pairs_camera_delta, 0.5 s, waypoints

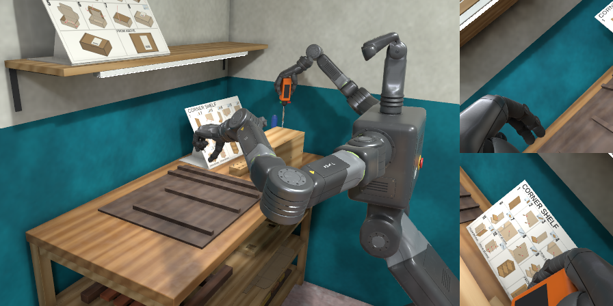R 258 -282 1847, -9 93 36, -98 -15 14, 35, tips 1 22 122, 22 68 125, 6 75 126, -13 68 122, -28 68 109. L -76 -1 1234, -33 74 58, 63 63 -46, 38, tips 15 -20 124, 24 -73 125, 6 -73 125, -10 -40 66, -21 -39 60. Base. Camera 689, 3 -94 -34

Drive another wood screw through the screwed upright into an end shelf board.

R: position x=+0 y=+3 z=+1 grip=-15 thumb thumb_x=+7 thumb_y=+26 thumb_z=-6 index index_x=-1 index_y=-12 index_z=-4 middle middle_x=+0 middle_y=-11 middle_z=-3 ring ring_x=+1 ring_y=-3 ring_z=-1 little little_x=+0 little_y=+0 little_z=+0 | L: position x=+0 y=+0 z=+0 grip=+1 thumb thumb_x=+0 thumb_y=+0 thumb_z=+0 index index_x=+0 index_y=+0 index_z=+0 ring ring_x=+0 ring_y=+0 ring_z=+1 little little_x=+1 little_y=+0 little_z=+0
